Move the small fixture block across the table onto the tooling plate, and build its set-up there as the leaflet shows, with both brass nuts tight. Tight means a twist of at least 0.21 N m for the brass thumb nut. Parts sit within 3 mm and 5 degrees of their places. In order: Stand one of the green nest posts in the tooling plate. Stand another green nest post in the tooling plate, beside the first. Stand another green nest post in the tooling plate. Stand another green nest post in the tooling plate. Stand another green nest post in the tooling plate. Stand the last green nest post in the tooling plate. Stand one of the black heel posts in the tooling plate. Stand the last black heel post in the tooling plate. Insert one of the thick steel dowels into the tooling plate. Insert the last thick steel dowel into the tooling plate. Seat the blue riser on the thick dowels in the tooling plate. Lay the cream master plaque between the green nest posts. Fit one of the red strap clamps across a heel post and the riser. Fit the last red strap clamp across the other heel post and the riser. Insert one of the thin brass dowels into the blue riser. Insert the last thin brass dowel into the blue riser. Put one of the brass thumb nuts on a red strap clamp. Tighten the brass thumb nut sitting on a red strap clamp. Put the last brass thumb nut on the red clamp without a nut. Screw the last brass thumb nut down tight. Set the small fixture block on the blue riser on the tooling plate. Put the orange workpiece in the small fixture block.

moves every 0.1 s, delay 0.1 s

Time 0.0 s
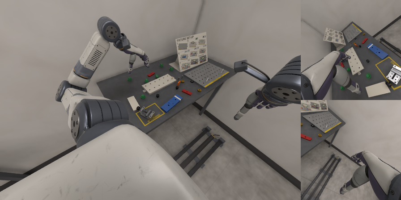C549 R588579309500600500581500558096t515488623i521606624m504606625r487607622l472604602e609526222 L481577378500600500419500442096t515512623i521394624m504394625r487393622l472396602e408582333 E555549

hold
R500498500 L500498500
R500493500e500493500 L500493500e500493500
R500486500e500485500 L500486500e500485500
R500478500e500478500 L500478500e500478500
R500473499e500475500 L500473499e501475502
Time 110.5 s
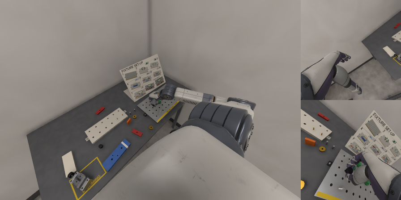C551 R504651368500600499432501573017t515530624i524561626m506562625r490543556l478542551e597594317 L358560192500600500571500430096t515512623i521394624m504394625r487393622l472396602e406573130 E455550

R549500536500516500500
R550501536500516500500
R549501536500516500500
R549502536501517500500
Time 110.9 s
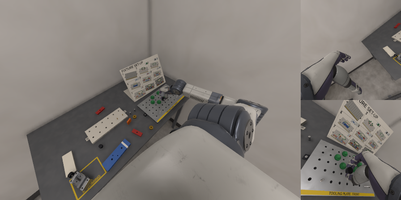C551 R525651384499600499452500588017t515530624i524561626m506562625r490543556l478542551e602592311 L358560192500600500571500430096t515512623i521394624m504394625r487393622l472396602e406573130 E455550

R549502537501517500500
R549503536500516500500
R549502536500516500500
R549504536501517500500
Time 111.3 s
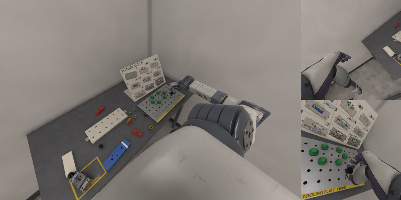C551 R544652398498600500473500596017t515530624i524560626m507563625r490543556l478542551e602593310 L358560192500600500571500430096t515512623i521394624m504394625r487393622l472396602e406573130 E455550

R548507536501517500500e494500511
R540517530501514500500
R526530520500508500500
R511537508500504499500
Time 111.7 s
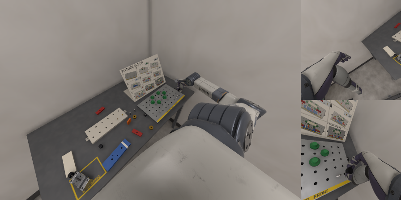C551 R563655412498600501494499600017t515530624i524560626m507563625r490543556l478542551e600593313 L358561192500600500571500430096t515512623i521394624m504394625r487393622l472396602e406573130 E455550

R503532503
R500521500
hold
hold
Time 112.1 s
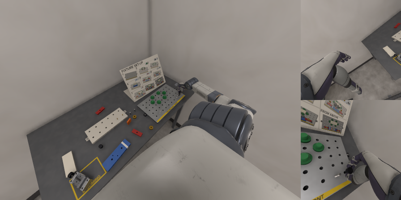C551 R566667414498600500498500600017t515530624i524560626m507563625r490543556l478542551e596598315 L358561192500600500571500430096t515512623i521394624m504394625r487393622l472396602e406573130 E455550

R499500500
hold
hold
hold
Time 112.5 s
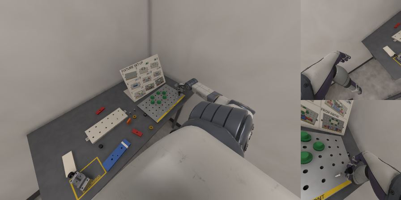C551 R565668414499600501498499600017t515530624i524560626m507563625r490543556l478542551e595598315 L358561192500600500571500430096t515512623i521394624m504394625r487393622l472396602e406573130 E455550

hold
R500500499501500501500
R500500500502500501500
R500502500t502511498m499495498
R499504500502500500500
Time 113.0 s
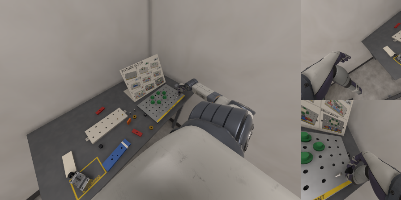C551 R566668414498600502498498600017t515530624i524560626m507563625r490543556l478542551e595598314 L358561192500600500571500430096t515512623i521394624m504394625r487393622l472396602e406573130 E455550

R499505500
R500505500
hold
hold
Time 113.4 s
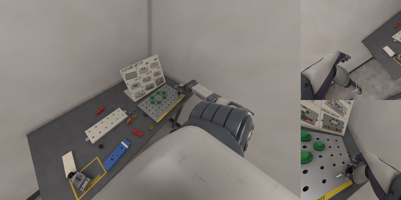C551 R565670414498600504498496600016t515530625i524560626m506562625r490543556l478542551e595600313 L358561192500600500571500430096t515512623i521394624m504394625r487393622l472396602e406573130 E455550

hold
R500503500
R500505500
R500507499
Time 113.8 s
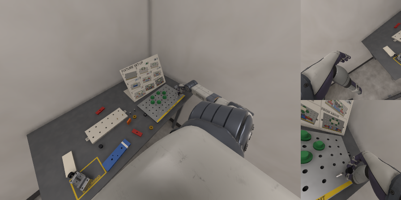C551 R565670414498600504498496600016t516530625i524560626m506562625r490543556l478542551e594600313 L358561192500600500571500430096t515512623i521394624m504394625r487393622l472396602e406573130 E455550

R500506500t501508498i499495499m500497499
R500504500t500503500i500498500m500499500
Rt500499500i500501500m500501500
Rt500497500i500503500m500503500
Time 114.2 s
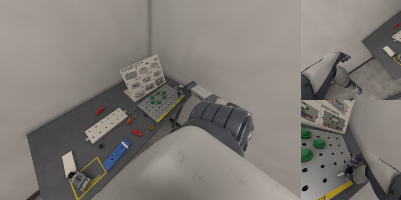C551 R565673414498600504498496600017t516529625i524561626m506562625r490543556l478542551e594601314 L358561192500600500571500430096t515512623i521394624m504394625r487393622l472396602e406573130 E455550

Rt500495500i500505500m500505500
Rt500494499i500509499m500507500r500500503l500498503
Rt500497499i500506499m500504500r500499504l500499503
Rr500498507l501498506
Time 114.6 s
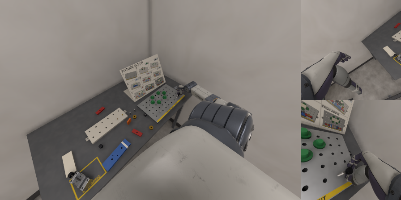C551 R565673414498600504498496600027t515525625i524566626m506568625r490543557l478541551e594601314 L358561192500600500571500430096t515512623i521394624m504394625r487393622l472396602e406573130 E455550

Rt500501500m501500500r500499504l501500504
Rr500501503l500500503
Rr500500502l500500502
Rr500500502
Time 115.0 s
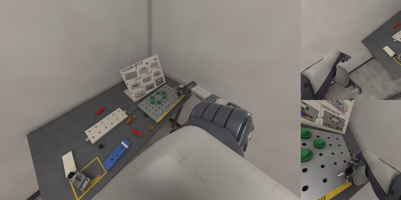C551 R565673414498600504498496600031t515524624i524570625m506570625r490541563l478540557e594601314 L358561192500600500571500430096t515512623i521394624m504394625r487393622l472396602e406573130 E455550

hold
Rr500499501l501500501
R500496500r500499501
R500489500l500499501
R499478500r500500501l500499501
R498467499
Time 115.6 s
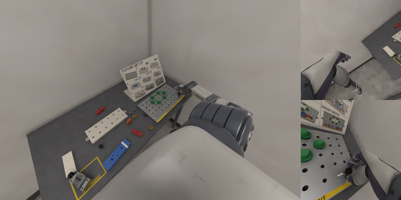C551 R566671414498600504498496600030t515524624i524570625m507570625r490540565l479540559e594601313 L358561192500600500571500430096t515512623i521394624m504394625r487393622l472396602e406573130 E455550

R488466494500497500500t500496500i500504500m500504500
R471472486500494500500e509489497
R455483479500491500500
R448491475499489499500
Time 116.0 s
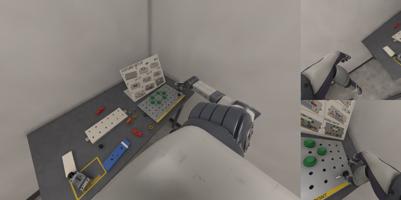C551 R560659412498600504494496600036t515522624i524573625m507572625r490541566l479539560e598596312 L358561192500600500571500430096t515512623i521394624m504394625r487393622l472396602e406573130 E455550

R446496474499488499500
R446496474499488500500
R446497474500489500500
R445496474500489500500
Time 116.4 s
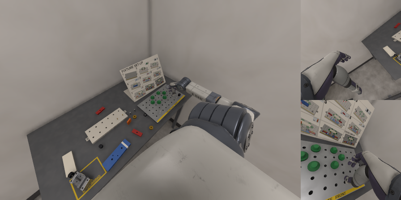C551 R540657402498600503479497598038t515520624i524574625m507573625r490541566l479539560e597598312 L358561192500600500571500430096t515512623i521394624m504394625r487393622l472396602e406573130 E455550

R446497474500489500500e490506510
R446496474499488500500e488506512
R446497473499488500500e485509512
R446497472499488500500e482512511
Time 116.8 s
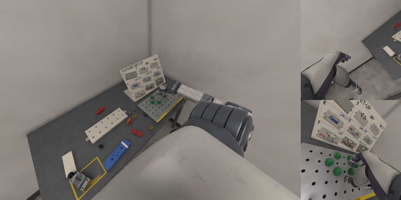C551 R519655392498600503465497594038t515520624i524574625m507573625r490541566l479539560e593601315 L358561192500600500571500430096t515512623i521394624m504394625r487393622l472396602e406573130 E455550

R447497470500488500500
R448497469500488500500
R449498468500488500500
R450498467499488500500
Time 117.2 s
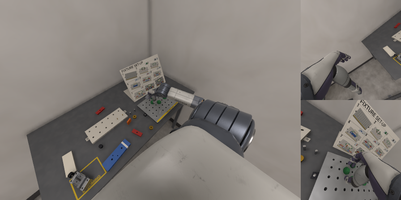C551 R498654380498600502450497587038t515520624i524574625m507573625r490541566l479539560e585606319 L358561192500600500571500430096t515512623i521394624m504394625r487393622l472396602e406573130 E455550

R451498465499488500500
R451498464499488500500
R452499463500488500500
R454499462500488500500
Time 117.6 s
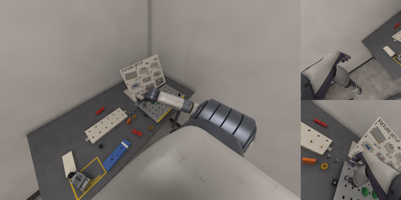C551 R482653368499600502439498579038t515520624i524574625m507573625r490541566l479539560e574613321 L358561192500600500571500430096t515512623i521394624m504394625r487393622l472396602e406573130 E455550

R455500460500488500500
R456500459499488500500
R457500458499487500500
R458500457500488500500
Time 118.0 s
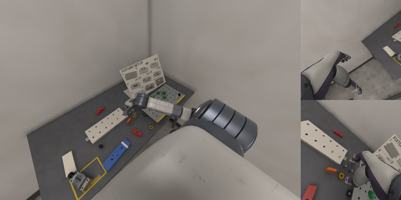C551 R461653351499600501425498566038t515520624i524574625m507573625r490541566l479539560e561621320 L358561192500600500571500430096t515512623i521394624m504394625r487393622l472396602e406573130 E455550

R460501456500488500500
R460501455499488500500
R461501455499488500500
R461501455500488500500
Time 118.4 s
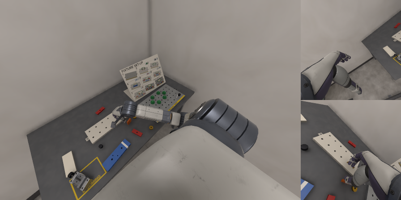C551 R447653336499600501416499555038t515520624i524574625m507573625r490541566l479539560e547626318 L358561192500600500571500430096t515512623i521394624m504394625r487393622l472396602e406573130 E455550

R461502454500488500500
R461501454500488500500e462505492
R461502453499488500500
R461502454499488500500
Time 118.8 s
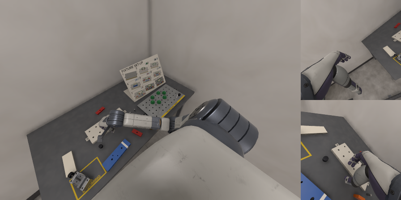C551 R430654316500600500408499539038t515520624i524574625m507573625r490541566l479539560e532629313 L358561192500600500571500430096t515512623i521394624m504394625r487393622l472396602e406573130 E455550

R467511461499489500500
R477525473500492500500
R488534486
R496531494
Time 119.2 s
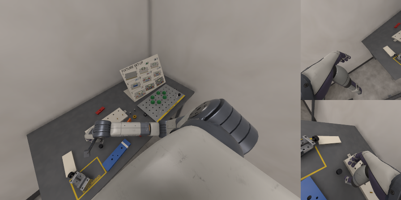C551 R418658301500600500403500525038t515520624i524574625m507573625r490541566l479539560e521630309 L358561192500600500571500430096t515512623i521394624m504394625r487393622l472396602e406573130 E455550

R500520499
R501510500
hold
hold
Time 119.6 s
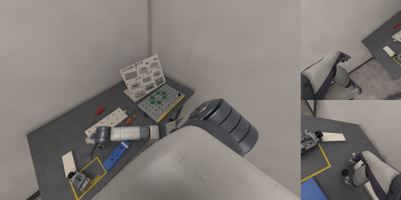C551 R416667299500600500403500524038t515520624i524574625m507573625r490541566l479539560e521631306 L358560192500600500571500430096t515512623i521394624m504394625r487393622l472396602e406573130 E455550

hold
hold
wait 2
R500504500
R501509500500499500500
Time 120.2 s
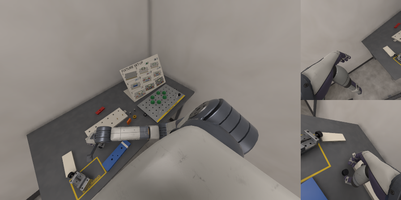C551 R416667299500600500403500524038t515520624i524574625m507573625r490541566l479539560e521631306 L358560192500600500571500430096t515512623i521394624m504394625r487393622l472396602e406573130 E455550

R501513499
R501513500
R500512500
R500511500
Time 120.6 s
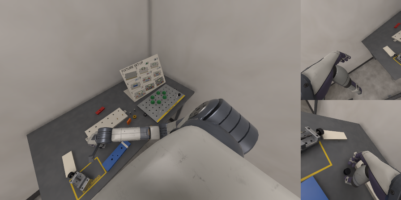C551 R417671299500600500403500524038t515520624i524574625m507573625r490541566l479539560e522632306 L358560192500600500571500430096t515512623i521394624m504394625r487393622l472396602e406573130 E455550

hold
hold
R500500500
Rt500506500i500496500m500495500
hold
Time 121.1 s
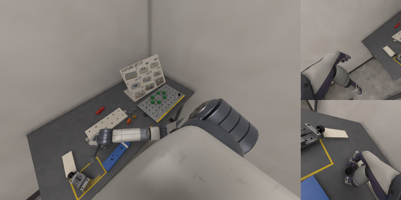C551 R417674299500600500403500524038t515520624i524574625m507573625r490541566l479539560e522632305 L358560192500600500571500430096t515512623i521394624m504394625r487393622l472396602e406573130 E455550

Ri500496500
Rt500504500i500496500m500495500
Rt500504500i500496500
Ri500496500m500495500
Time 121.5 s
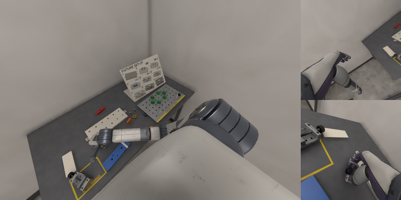C551 R417674299500600500403500524027t515527624i524569625m507568625r490541566l479539560e522632305 L358560192500600500571500430096t515512623i521394624m504394625r487393622l472396602e406573130 E455550

Rt500504500i500496500m500495500
Ri500496500m500495500
Rt499499500i500496500m500501500
Ri500496500m500501500
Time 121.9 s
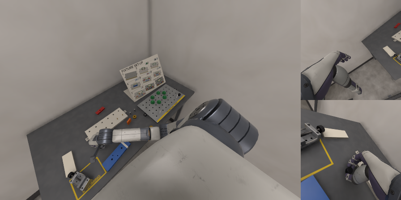C551 R417674299500600500403500524019t516529625i524564625m507563626r490541566l479539560e522632305 L358560192500600500571500430096t515512623i521394624m504394625r487393622l472396602e406573130 E455550

Rt500503499i499500500m500498499
Rt501509498i499499499m500495499r500500499l500500499
Rt501510498r500500497l501500497
Ri500497499
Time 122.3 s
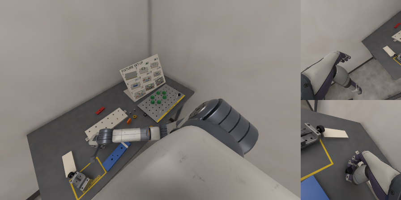C551 R417674299500600500403500524019t515529624i524563625m507563625r490541566l479539560e522632305 L358560192500600500571500430096t515512623i521394624m504394625r487393622l472396602e406573130 E455550

Rm499495498r500500497l501501497
Ri499496499r500500497l501500497
Rl500500498
Rr500500497l500500498
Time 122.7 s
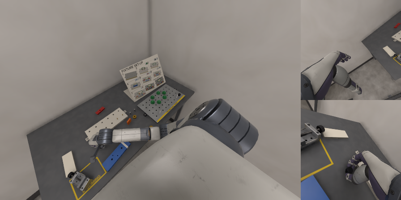C551 R417674299500600500403500524017t515530624i524563625m506563626r490540562l479539556e522632305 L358560192500600500571500430096t515512623i521394624m504394625r487393622l472396602e406573130 E455550

hold
Rr500501497l500501498
hold
hold
R500495500r499501499l500501499
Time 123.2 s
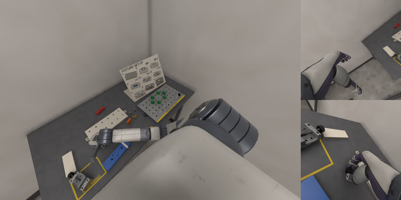C551 R417674299500600500403500524017t515530624i523563625m506562625r490541558l479540553e522632305 L358560192500600500571500430096t515512623i521394624m504394625r487393622l472396602e406573130 E455550

R500489500
R500484500
R500483500
R500479500t500509498m500495498r500501499l500501499
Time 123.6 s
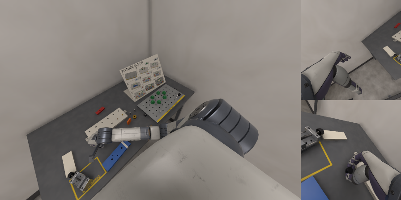C551 R417671299500600500403500524017t515530624i523563625m506562625r490542557l478541552e522632306 L358560192500600500571500430096t515512623i521394624m504394625r487393622l472396602e406573130 E455550

R502474502t500510498m500494498
R510471513500502499500t500511497i500495499r500501499
R520473526500505499500
R529481538500507500500
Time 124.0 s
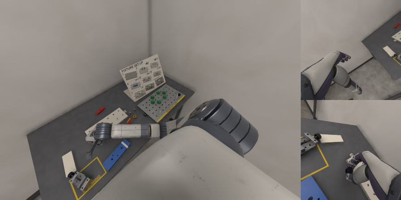C551 R419660302500600500403500525017t515531624i524562625m506563626r490543556l478542551e522631308 L358561192500600500571500430096t515512623i521394624m504394625r487393622l472396602e406573130 E455550

R534488544500508500500m500493497e533493522
R536493547500508500500
R537493547500508499500
R539494545500508499500
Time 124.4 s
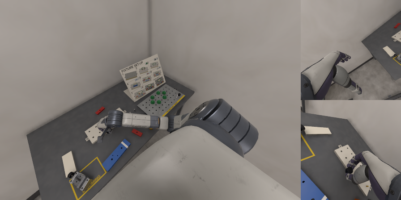C551 R432655319500600500406500535017t515531624i524562625m506562625r490543556l478542551e533628316 L358560192500600500571500430096t515512623i521394624m504394625r487393622l472396602e406573130 E455550

R541494543500509500500
R544496538500509500500
R547496536500508500500
R550497532500508500500
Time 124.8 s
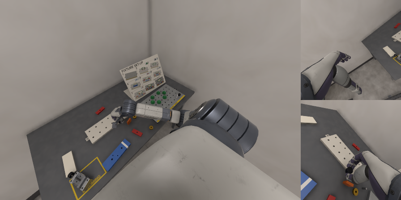C551 R448653335500600500411500546017t515531624i524562625m506562625r490543556l478542551e549624321 L358560192500600500571500430096t515512623i521394624m504394625r487393622l472396602e406573130 E455550

R552498529500508500500
R554499523500508500500
R556500520501507500500
R558501517501507500500
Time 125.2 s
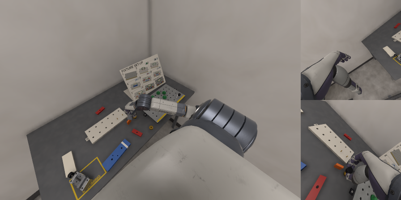C551 R469652346499600500417500555017t515531624i524562625m506562625r490543556l478542551e568616322 L358560192500600500571500430096t515512623i521394624m504394625r487393622l472396602e406573130 E455550

R558502514500507500500
R558501513500508500500
R558502513500508499500
R556504514501507499500
